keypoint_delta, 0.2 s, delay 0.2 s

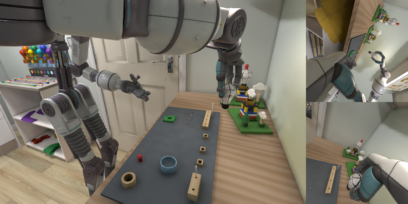R 263 213 563, 3 100 3, 73 -4 68, 53, tips 22 19 153, 34 92 155, 9 93 155. L -96 268 869, 10 -63 -77, -60 -66 45, 119, tips 21 14 152, 30 -130 154, 6 -130 154. Base. Camera 415, -3 40 92, 100 7 0

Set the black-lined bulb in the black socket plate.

R590486555517498499479501495t501513498i499494499m500493499 L499501500501500500501500501t500500500 B500500500
